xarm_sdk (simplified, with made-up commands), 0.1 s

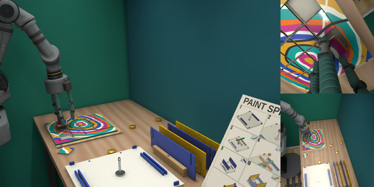R 395 127 53, 10 1 -99, -99 -5 -10, 57. Base. Camera 138 -1195 522, 42 87 -27, 89 -45 -5
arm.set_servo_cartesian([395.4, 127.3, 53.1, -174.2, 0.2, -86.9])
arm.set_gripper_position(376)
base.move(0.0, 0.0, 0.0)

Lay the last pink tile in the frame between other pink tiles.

arm.set_servo_cartesian([388.5, 124.2, 44.8, -174.8, -0.1, -89.5])
arm.set_gripper_position(362)
base.move(0.0, -0.1, 0.0)
